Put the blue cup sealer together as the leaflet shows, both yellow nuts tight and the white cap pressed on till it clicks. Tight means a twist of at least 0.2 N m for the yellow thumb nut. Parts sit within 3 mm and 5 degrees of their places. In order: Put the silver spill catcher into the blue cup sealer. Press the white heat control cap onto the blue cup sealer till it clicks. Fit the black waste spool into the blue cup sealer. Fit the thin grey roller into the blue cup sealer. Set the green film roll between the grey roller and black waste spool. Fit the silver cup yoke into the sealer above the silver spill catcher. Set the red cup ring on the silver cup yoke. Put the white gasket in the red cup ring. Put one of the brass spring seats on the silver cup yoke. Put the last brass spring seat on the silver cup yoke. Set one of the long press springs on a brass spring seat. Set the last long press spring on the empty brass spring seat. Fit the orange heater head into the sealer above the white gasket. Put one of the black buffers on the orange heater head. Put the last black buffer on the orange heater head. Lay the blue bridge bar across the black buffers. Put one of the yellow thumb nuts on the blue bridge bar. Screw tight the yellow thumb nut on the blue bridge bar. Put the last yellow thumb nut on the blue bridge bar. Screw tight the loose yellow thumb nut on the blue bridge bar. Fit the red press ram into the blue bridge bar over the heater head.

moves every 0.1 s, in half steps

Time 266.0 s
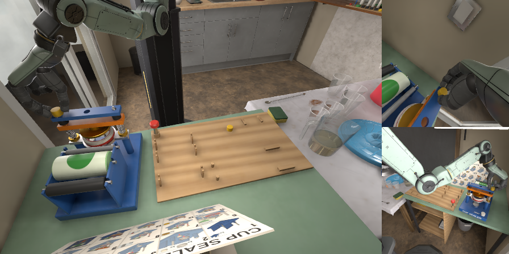C544 R407572345500600500405500470022t520534649i530575650m508576650r487548580e466540435

Ri500495500m500496501
Ri500494500m500495500
Ri500500499m500494500
Rt500504499i500498499m500498499
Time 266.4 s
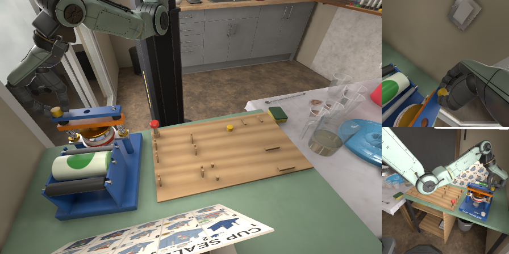C544 R407572345500600500405500470020t519532649i531572650m509571651r487548580e466540435

Rt501515497i499493498m499495497r500500498
Rt502525492i498487496m499490494r500500496
Rt502523493
Rm499489496r500500496
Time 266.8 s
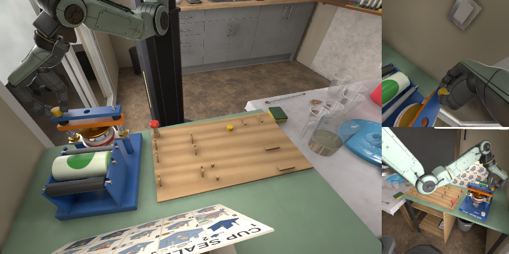C544 R407573345500600500405500470016t519536648i531570650m508571650r487548576e466540435

R500498500500508500500i497488496r500500497
R500500500500524500500r500500497
R500500500500534500500m500489495r500501497
R500500502500536500500t505525492i498487495m500488494r500501497
